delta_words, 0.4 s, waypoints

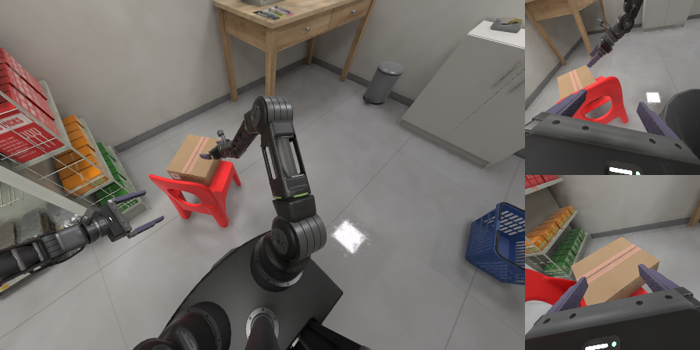R -282 727 657, -66 56 50, 61 2 79, 110. L -415 615 273, 46 57 68, 62 35 -70, 110. Camera 1279, 0 83 56, 100 0 0

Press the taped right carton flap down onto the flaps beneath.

done
